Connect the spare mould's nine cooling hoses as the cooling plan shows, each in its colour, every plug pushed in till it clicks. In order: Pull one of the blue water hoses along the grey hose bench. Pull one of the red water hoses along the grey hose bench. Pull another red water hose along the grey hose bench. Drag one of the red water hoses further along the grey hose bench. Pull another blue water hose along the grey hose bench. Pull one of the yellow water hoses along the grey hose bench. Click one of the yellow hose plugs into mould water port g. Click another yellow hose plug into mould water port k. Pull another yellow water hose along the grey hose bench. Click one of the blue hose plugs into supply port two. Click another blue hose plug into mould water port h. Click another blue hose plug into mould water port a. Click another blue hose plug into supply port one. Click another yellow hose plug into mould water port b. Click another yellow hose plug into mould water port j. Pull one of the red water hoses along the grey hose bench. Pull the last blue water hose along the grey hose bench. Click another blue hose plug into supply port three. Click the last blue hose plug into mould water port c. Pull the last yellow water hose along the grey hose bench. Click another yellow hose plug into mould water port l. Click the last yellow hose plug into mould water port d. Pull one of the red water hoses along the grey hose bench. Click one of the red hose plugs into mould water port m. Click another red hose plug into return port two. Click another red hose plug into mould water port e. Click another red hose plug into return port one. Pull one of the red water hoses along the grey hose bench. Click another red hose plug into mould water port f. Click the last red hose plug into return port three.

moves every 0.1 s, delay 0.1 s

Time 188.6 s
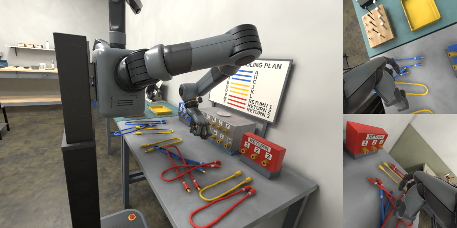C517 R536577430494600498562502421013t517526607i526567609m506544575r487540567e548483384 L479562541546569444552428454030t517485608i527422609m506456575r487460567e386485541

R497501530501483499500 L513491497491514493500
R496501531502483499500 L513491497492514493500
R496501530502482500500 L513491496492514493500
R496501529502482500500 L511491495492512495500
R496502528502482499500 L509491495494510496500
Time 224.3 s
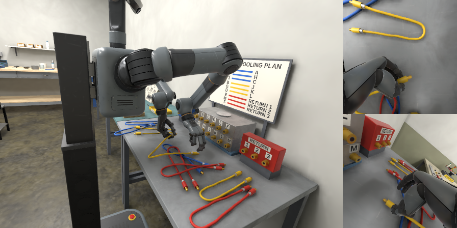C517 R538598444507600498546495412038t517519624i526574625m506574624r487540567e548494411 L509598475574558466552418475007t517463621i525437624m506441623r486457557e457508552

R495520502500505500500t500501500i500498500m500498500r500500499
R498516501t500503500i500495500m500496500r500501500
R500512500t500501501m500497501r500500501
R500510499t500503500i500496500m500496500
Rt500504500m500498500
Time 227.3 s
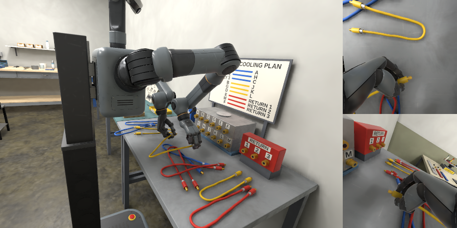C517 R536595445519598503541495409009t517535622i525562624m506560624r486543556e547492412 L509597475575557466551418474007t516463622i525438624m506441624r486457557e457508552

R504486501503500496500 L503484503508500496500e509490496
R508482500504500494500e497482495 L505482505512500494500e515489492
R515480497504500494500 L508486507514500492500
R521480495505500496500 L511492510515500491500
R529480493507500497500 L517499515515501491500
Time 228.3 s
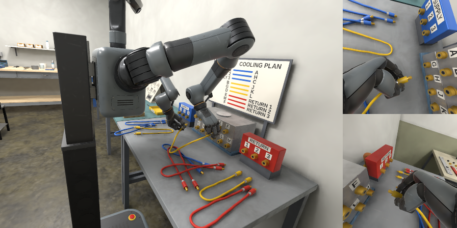C517 R557579449526593526542513410009t517536622i525562624m506560624r486543556e547478395 L526590493584552486534429438007t516463622i525438624m506442624r486457557e466501547

R481520541498497504500t504528487i499483493m500489495 L501481517498502505500e479480510
R481525538496497506500t504529487i498481493m500487495 L496482513496502504500
R488530531495498507500 L495489509497502503500
R496532524496499506500 L497495507498501502500
R502526516498499504500 L499501505
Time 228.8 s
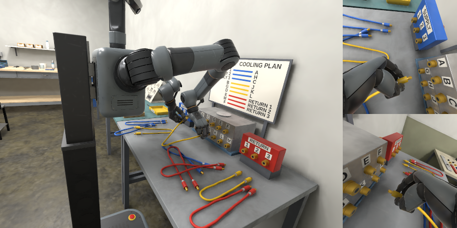C517 R548593468516597519544510411008t517536622i525562625m506560624r486543556e546492416 L525583500580557481537429440007t516463622i525438624m506442624r486457557e455493552

R504516508 L501503504500501501500
R503507503 L501502502
R500502500 L500501501
Rt504526488i499482493m500489494
Rt504523490i499484494m500491495
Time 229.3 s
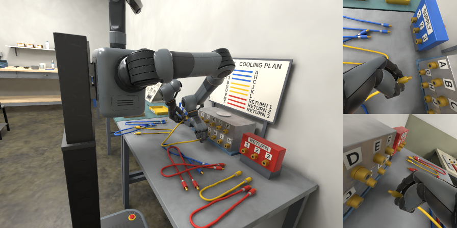C517 R549598470514597518545510411008t517536622i525562625m506560624r486543556e545496418 L525584501579558481537429440007t516463622i525438624m506442624r486457557e454493552

Rt504520492i499486495m500492496
Rm500493497
Rt503520492
hold
R501500501
R507500503500499500500
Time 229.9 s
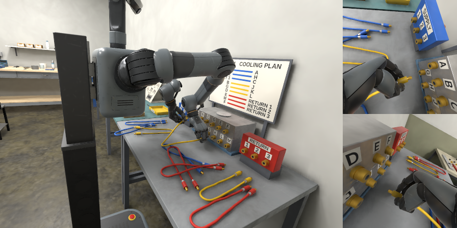C517 R549598470514597519545510411009t518536622i525562625m506560624r486543556e545496418 L525584501579558481537429440007t516463622i525438624m506442624r486457557e454493552

R512500506500498500500
R516500508500498500500
R516500508t503522491i499485495m500492497
R511499505t503525489i499483494m500490496
R507499503t504528487i498481493m500489495
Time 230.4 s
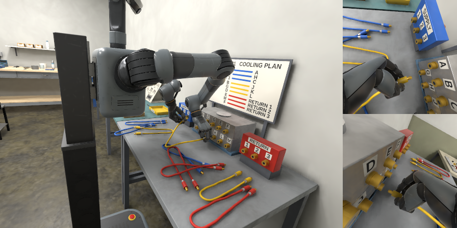C517 R556598474513597519547510412009t517536622i525562625m506560624r486543556e545497419 L525584501579558481537429440007t516463622i525438624m506442624r486457557e454493552

R505499502500499499500t504529486m500488494
R505500502t504523490i499484494m500492496
R505500502t503520492i499486495m500493497
R504500502
hold
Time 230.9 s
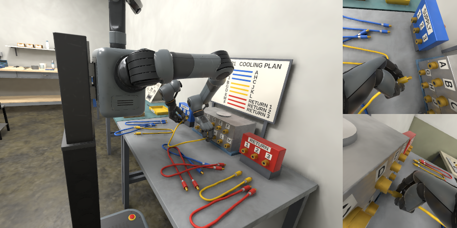C517 R559598475514597519548510413009t517536622i525562625m506560624r486543556e545498420 L525584501579558481537429440007t516463622i525438624m506442624r486457557e454493552

Rt504524490i499484494m500491496
Rt504527488i499482493m500490495
Rt505529486i498480492m500488494
hold
R501500501500501500500m500489495
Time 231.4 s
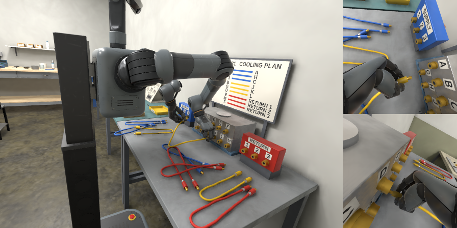C517 R559598476514597519547510413008t517536622i525563625m506559624r486543556e545498420 L525584501579558481537429440007t516463622i525438624m506442624r486457557e454493552

R502502502500503500500
R503502503501502500500
R505501503502501500500
R506501503502500501500
R507500504502500501500
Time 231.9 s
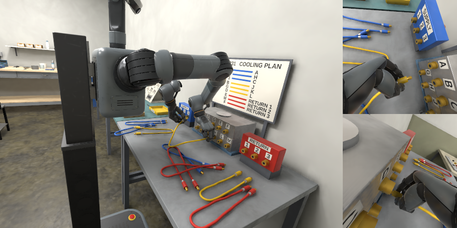C517 R560599477514597520544512411008t517536622i525563625m506560624r486543556e545499420 L525584501579558481537429440007t516463622i525438624m506442624r486457557e454493552

R507500505503500501500
R507500505503499501500
R507500506503499501500
R507500507
R507500506503500500500
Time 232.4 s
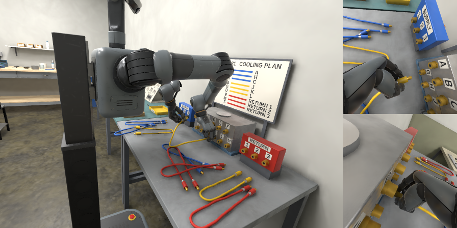C517 R561599477511597523544516412008t517537622i525563625m506560624r486543556e545500418 L525584501579558481537429440007t516463622i525438624m506442624r486457557e454493552

R507500504503499500500 L501501502
R506500503503499501500
R506500502
R507500501503499501500
R507500501
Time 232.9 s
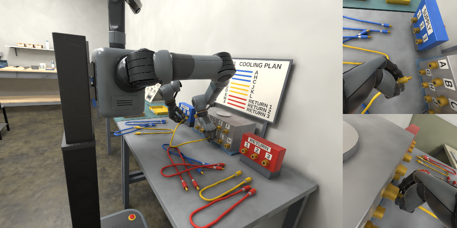C517 R562599477510596527544520412008t517537622i525563625m506560624r486543556e547499416 L525584501579558481537429440007t516463622i525438624m506442624r486457557e454493552

R507500502502500500500
R507500503503500501500 L502500500
R505500503
R502500501
R500500500 L501501501
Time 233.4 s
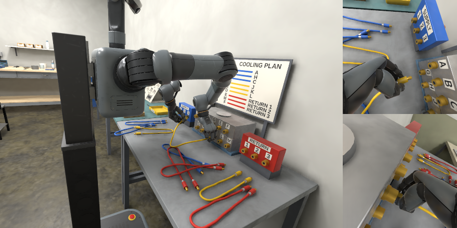C517 R562599477508595530544524413008t517537622i525563625m506560624r486543556e547499414 L525584501579558481537429440007t516463622i525438624m506442624r486457557e454493552

R499500499
R498500499
hold
R499500499t504524489i498482493m500490495
Rt503522491i499483494m500492496
hold
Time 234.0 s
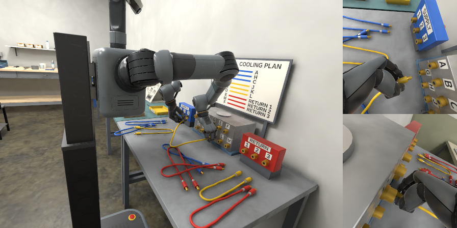C517 R562599477508595530544524413009t518536622i525563625m506560624r486543556e547498413 L525584501579558481537429440007t516463622i525438624m506442624r486457557e454493552

Rt502513496i499490497m500495498
R500500500t500502500i500499500m500499500
Rt500500499i500501500m500501500
Rt500499499i500502500m500502500
R500498500499500500500t500499499i500502499m500502499
R499492499498500500500t500498500i500502500m500503500
R495487498497499500500t500491501i501507500m500509500r500499503
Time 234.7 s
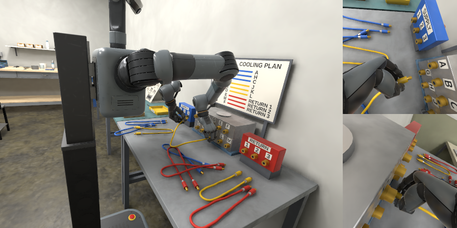C517 R561597477508595529544523413015t517533622i525566624m506563624r486543556e547498413 L525584501579558481537429440007t516463622i525438624m506442624r486457557e454493552

R489483496495498501500t500486501i501510500m500514500r500499505
R483483492493498501500i501507500m500511500r500499505
R479485489492498501500t499493501m500505500r500499505
R479489489493498502500r500499505
R484493492495499501500m500499500r500499504
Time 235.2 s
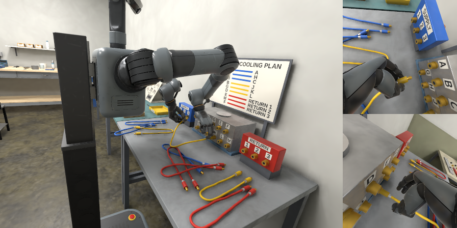C517 R552589472505598518547513413039t517519623i526574625m506576624r487541564e546492414 L525584501579558481537429440007t516463622i525438624m506442624r486457557e454493552

R491497495497499500500r500499503
R496499497
R499499499499500501500
R500500500
hold
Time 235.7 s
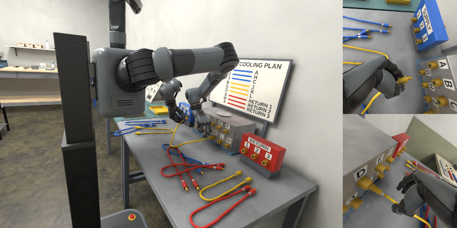C517 R550589470505599515548511413039t517519624i526574625m506575624r487540567e546491414 L525584501579558481537429440007t516463622i525438624m506442624r486457557e454493552

hold
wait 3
R500493499t500497500i500503500m500502500e499493499 L500498500
R500484497t500495500i500504500m500504500e499486494 L500495500
R500472491502500501500t500496500 L500490500502501502500
R499464482503499502500i500502500 L500486499504502504500
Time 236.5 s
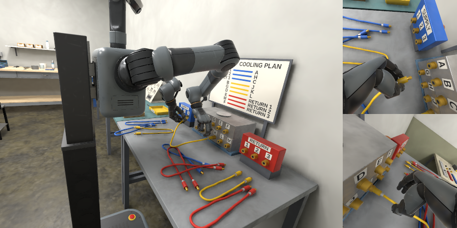C517 R550584469505599515548511413045t517516624i526577625m506578624r487540567e546486410 L525582501579558481537429440007t516463622i525438624m506442624r486457557e454492552

R500465471506499504500 L500486498508503507500
R501471463509499506500 L499489498512504510500
R502479458511498507500 L499492497514505511500
R501484455512497508500 L500495497513505511500
R501488453513497509500 L500499498513504512500
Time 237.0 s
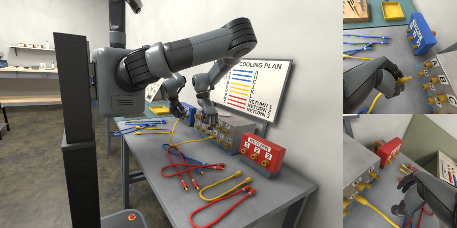C517 R551568451494595530549529418047t516515624i526578625m506579624r487540567e545477375 L525577501567574488543449425007t516463622i525438624m506442624r486457557e462487547

R501489453513498510500 L500503498512504512500e526497480
R501491453514498511500 L502505499511504512500
R501492453515498511500 L503508500510503512500
R501492455514497510500 L504512501508502512500
R502491456514497510500 L505515501506502511500
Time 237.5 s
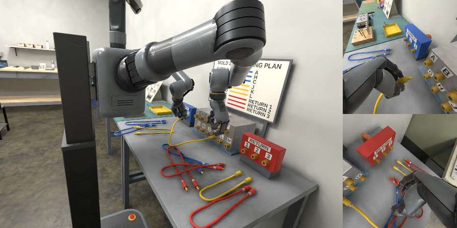C517 R552562426474581553543559431047t517515624i526578625m506579624r487540567e523482336 L525580501546589500547476415007t516463622i525438624m506442624r486457557e475488538

R502490458515497510500 L507518503504503511500
R501489460515497510500 L509522504502502511500
R501488461513497511500 L511526505500501511500
R502487464512497510500e474509489 L512527506499501509500
R501489473509498507500 L510522505499501505500
